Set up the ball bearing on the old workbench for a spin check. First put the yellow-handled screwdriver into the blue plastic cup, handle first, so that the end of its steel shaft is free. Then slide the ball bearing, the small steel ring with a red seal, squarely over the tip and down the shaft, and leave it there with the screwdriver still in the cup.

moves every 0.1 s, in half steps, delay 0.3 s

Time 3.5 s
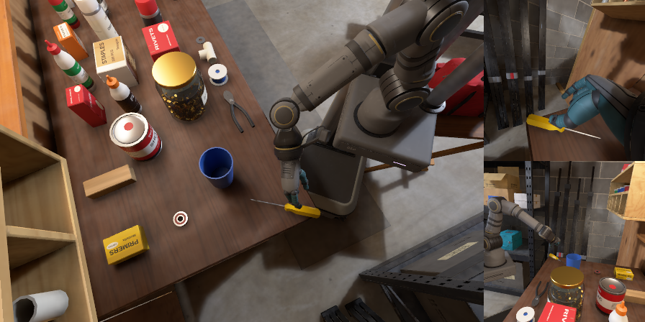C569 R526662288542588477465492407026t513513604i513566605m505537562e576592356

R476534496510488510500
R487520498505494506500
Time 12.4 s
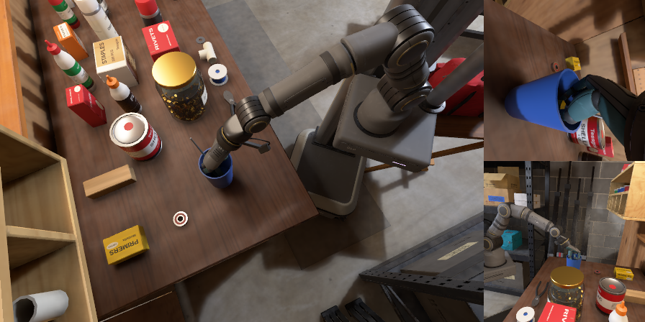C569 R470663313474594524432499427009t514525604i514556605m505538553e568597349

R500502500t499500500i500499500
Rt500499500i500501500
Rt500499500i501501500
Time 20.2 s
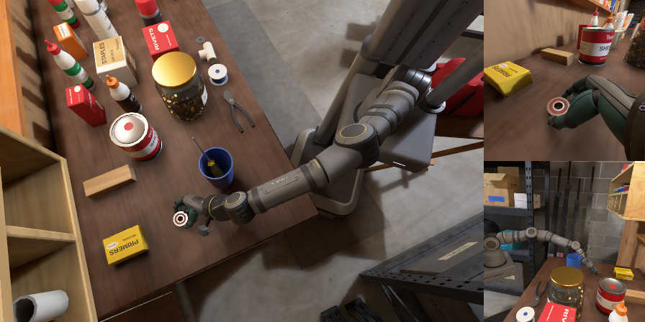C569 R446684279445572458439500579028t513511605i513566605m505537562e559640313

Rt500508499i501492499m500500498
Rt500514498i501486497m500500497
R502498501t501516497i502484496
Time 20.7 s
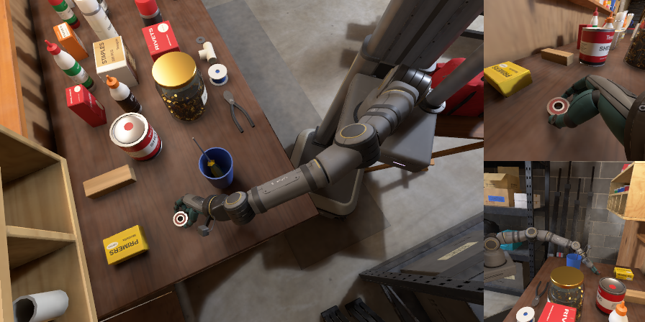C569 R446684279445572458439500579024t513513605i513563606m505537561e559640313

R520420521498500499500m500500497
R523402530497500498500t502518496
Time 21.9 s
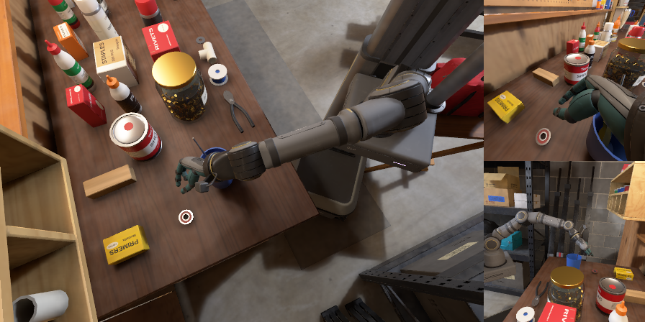C569 R454650293451573452439510579003t513528604i513550605m505536562e568612321

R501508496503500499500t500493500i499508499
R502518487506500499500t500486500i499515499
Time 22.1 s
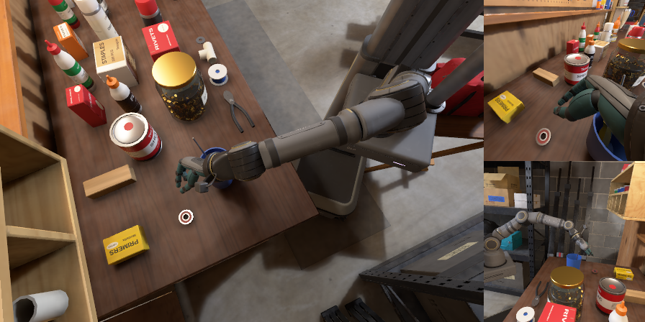C569 R454650293451573453440510579000t513530604i514547606m505536562e568612321

R502528479508498496500t500482500i499520500
R503532475509498497500t500481500i499520500
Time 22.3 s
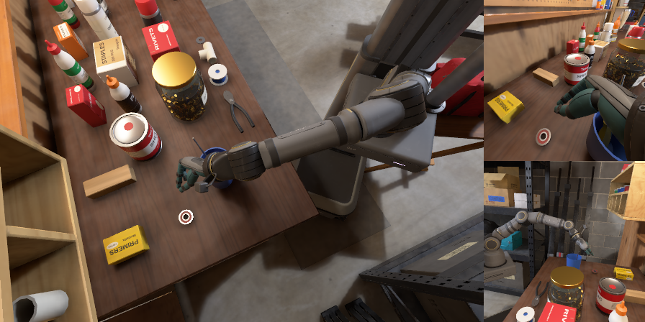C569 R453650293451573453440510579000t513532605i514545606m505536562e568612321

R504534476511498495500t500483500i500517500
R504532476511500495500
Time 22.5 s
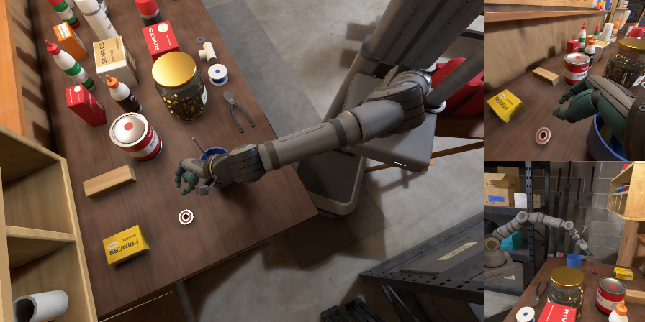C569 R454652292451574454440509579009t513524605i513555605m505536562e568613320

R504532476511500495500i500505500
R501532477511500495500
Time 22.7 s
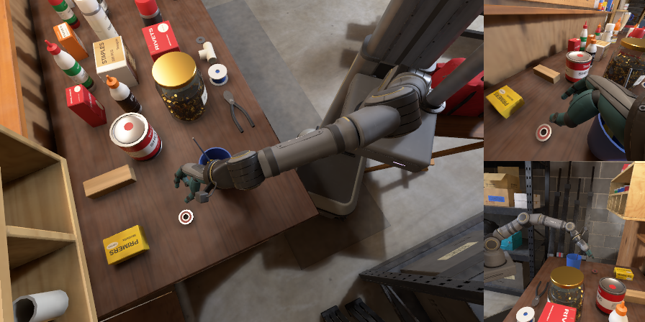C569 R454654290452576456439508579027t513513605i513567606m505536562e567615319

R503534478509498497500
R502536479508498496500
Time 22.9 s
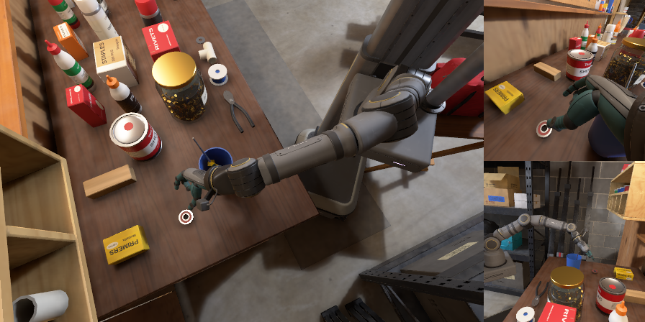C569 R454657288454578458439506579037t513505605i513574605m505536562e567617318

R501538484508498496500
R501538488508500496500
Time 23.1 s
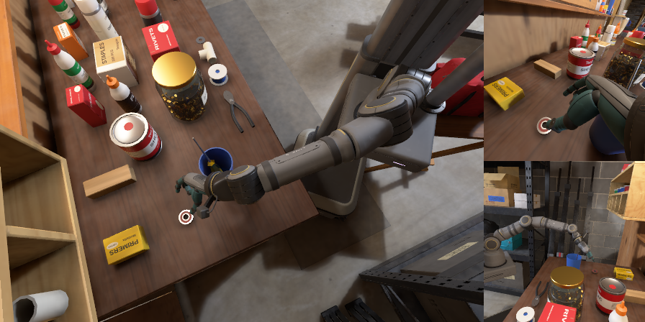C569 R454659286455580461439504579039t513504605i513575605m505536562e566620317

R501540496507500497500
R500540500507500497500
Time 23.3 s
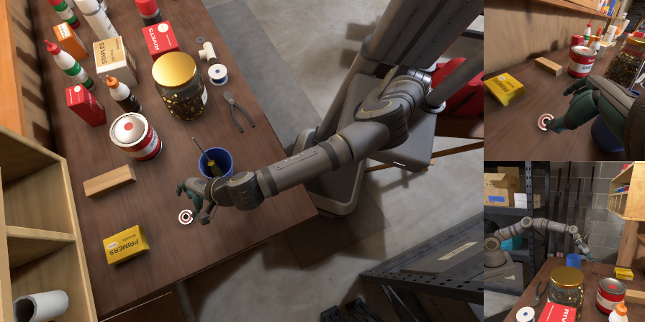C569 R455662284456581462439503579039t513504605i513575606m505536562e565622316

R498544503t500502500i500498500
R494550501504498498500t500508500i500492500m500500499
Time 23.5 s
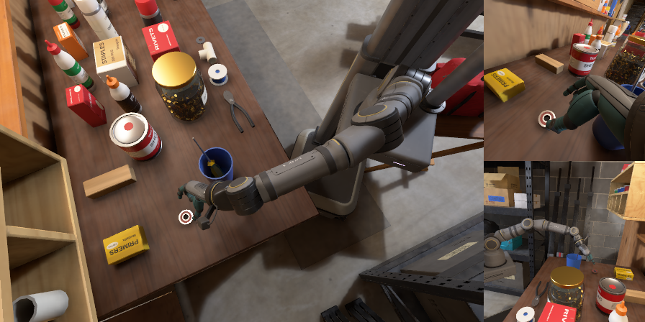C569 R455666283457583464439502579039t513504605i513575606m505536562e563624316

R486556495504498498500t500501500i500499500m500500501
R479560488t500507500i500494500m500500499
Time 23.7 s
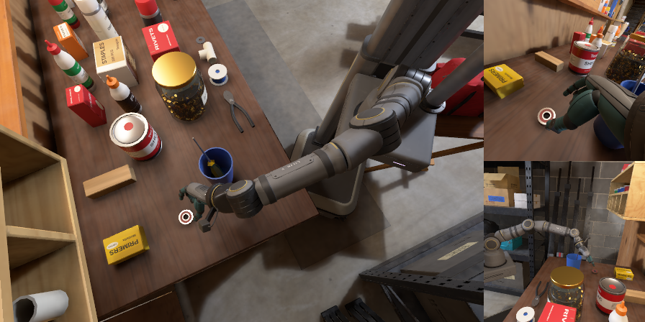C569 R455669284457584466439501579039t513504605i513575606m505536562e563626315

R475558483t500498500i500503500m500500501
R478550483
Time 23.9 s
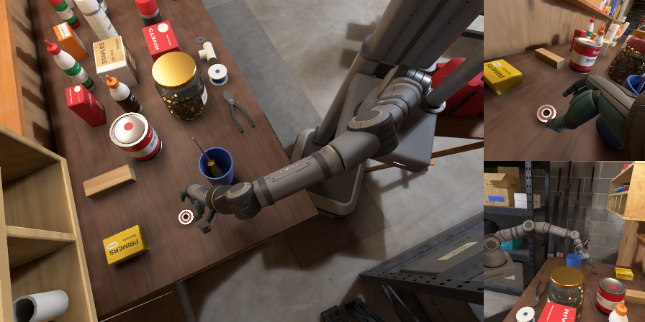C569 R454673284458584466438501579033t513508605i513570606m505536562e562628314

R485536487
R491522492
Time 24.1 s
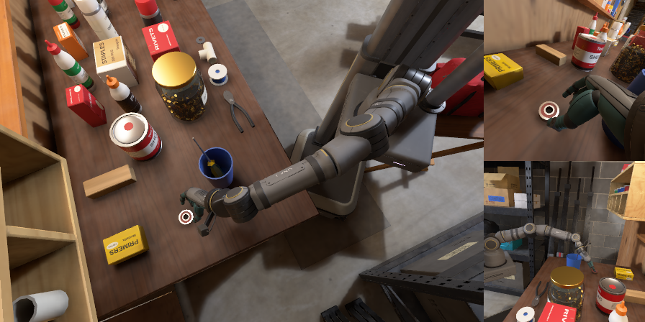C569 R452679282459585467438500579031t513510605i513569606m505536562e558635315

R495512497
hold
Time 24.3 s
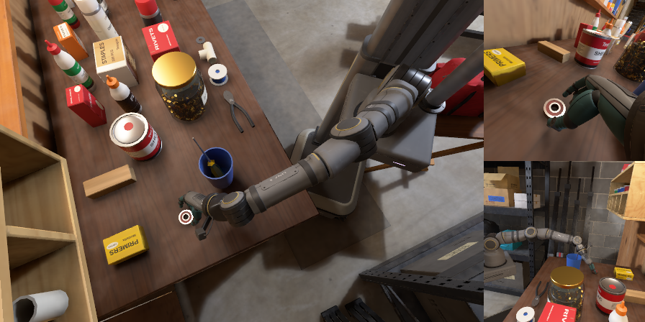C569 R450682281459585467438500579034t513507605i513572606m505536563e556638316

hold
hold
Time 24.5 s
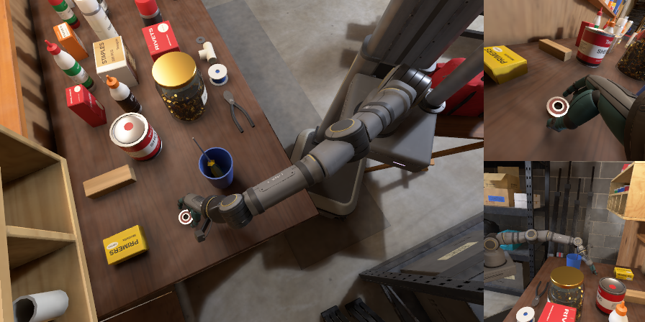C569 R450684280459585467438500579035t513507605i513573606m505536563e554642317

Rt500503500i500498500
Rt500504500i500496500
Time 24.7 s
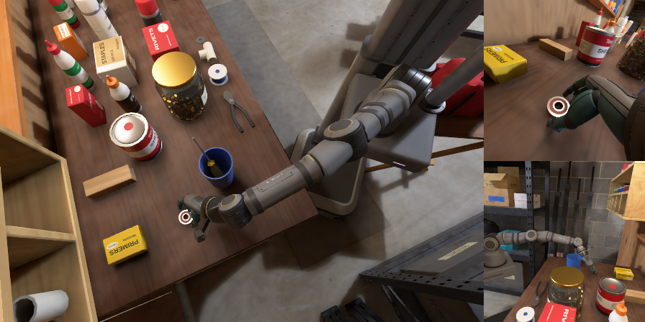C569 R449684280459585467438500579035t513507605i513572606m505536563e554643318

Rt500504500
Rt500504500i500496500
Rt500504500i500496500
Ri500495500
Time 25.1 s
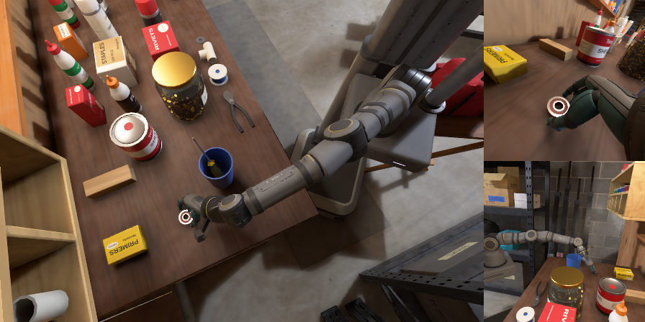C569 R449684280459585467438500579032t513509605i513570606m505536563e554643318

Rt500504500i500495500
Rt500504500i500494500
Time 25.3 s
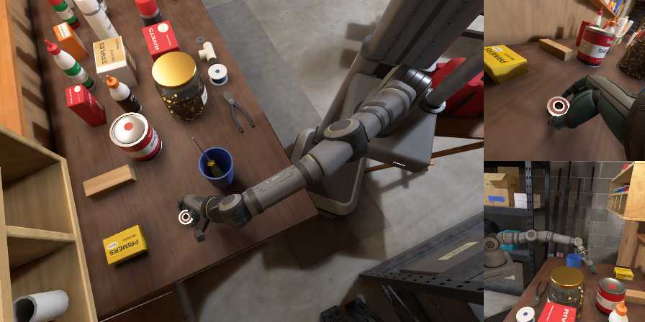C569 R449684280459585467438500579029t513511605i513568606m505536563e554643318

Rt500501500i500498500
Rt500508499i501492499m500500498
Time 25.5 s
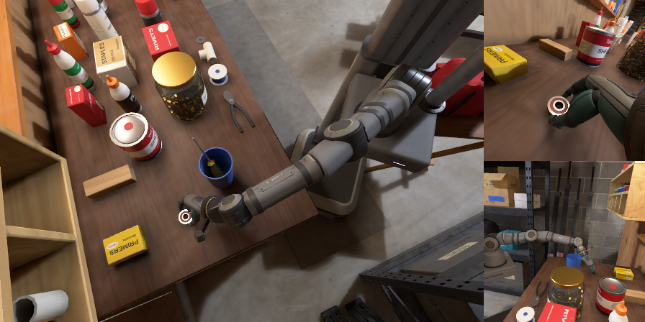C569 R449684280459585467438500579025t513513605i513565606m505536563e554643318

Rt501515497i502485497m500500497
Rt501518496i502482495
R500498500m500500497
R503480502t501519496i502481495m500500497
R505460503
R508440506i502482496m500500497
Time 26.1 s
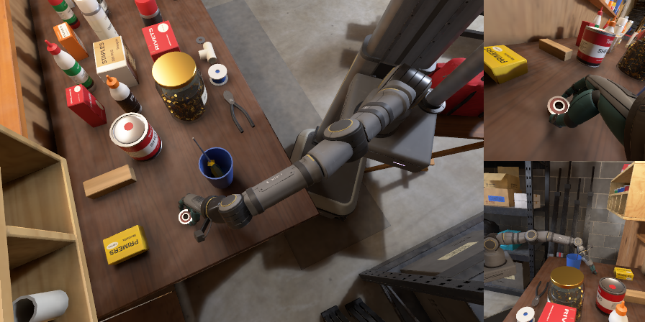C569 R449684280459585467438500579023t513514604i513563605m505536560e554643318

R510432507
R510440507
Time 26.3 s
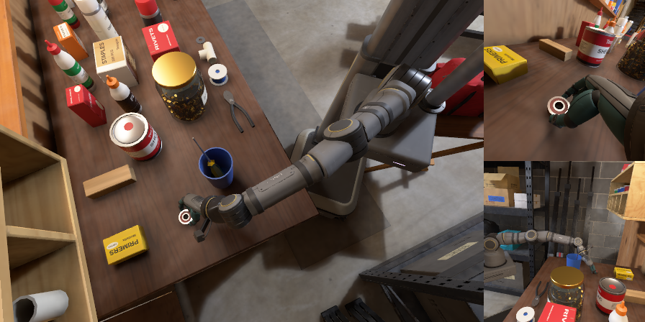C569 R450682280459585467438500579023t513514604i513562605m505537558e554641317

R508454506t502520496m500500498
R505474503
